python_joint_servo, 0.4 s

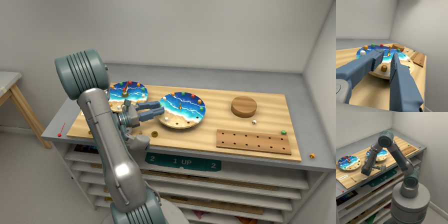R joints -39 29 132 -85 89 -17, 473 40 103, 56 -83 -5, -83 -56 -2, 21. Torso joints 49. Base. Camera -201 -171 789, 68 19 -71, 21 -98 -5
arm.servo_j([-0.680, 0.513, 2.312, -1.478, 1.553, -0.294])
arm.gripper.move(0.021)
torso.move(0.049)
base.move(0.000, 0.000, 0.000)

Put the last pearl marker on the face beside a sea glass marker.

arm.servo_j([-0.421, 0.421, 2.087, -1.169, 1.497, -0.313])
arm.gripper.move(0.022)
